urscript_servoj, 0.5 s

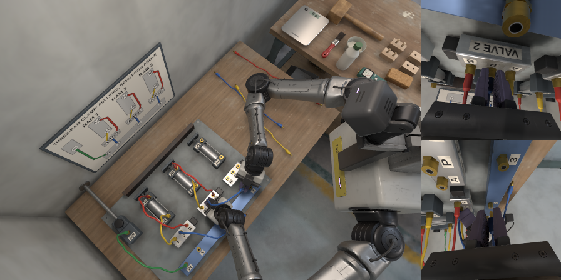R joints 60 20 -76 121 52 -74 26, 403 73 126, 21 53 -82, -93 38 0, 11. L joints 97 41 -125 113 48 -35 59, 532 144 71, 45 -35 -82, 61 80 0, 11. Torso joints 284. Base. Camera 528 222 1170, 2 -31 -95, -100 -7 0
servoj([1.0539, 0.3555, -1.3244, 2.1091, 0.9102, -1.2977, 0.4513]) # right
rq_move(224) # right
servoj([1.6919, 0.7156, -2.1845, 1.9676, 0.8459, -0.6107, 1.0274]) # left
rq_move(224) # left
set_torso([0.284])
set_base([0.000, 0.000, 0.0000])

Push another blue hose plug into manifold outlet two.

servoj([1.0528, 0.3540, -1.3254, 2.1083, 0.9081, -1.2970, 0.4517]) # right
rq_move(254) # right
servoj([1.7239, 0.7663, -2.1887, 2.0313, 0.8489, -0.6282, 1.0199]) # left
rq_move(183) # left
set_base([0.000, 0.000, -0.0004])
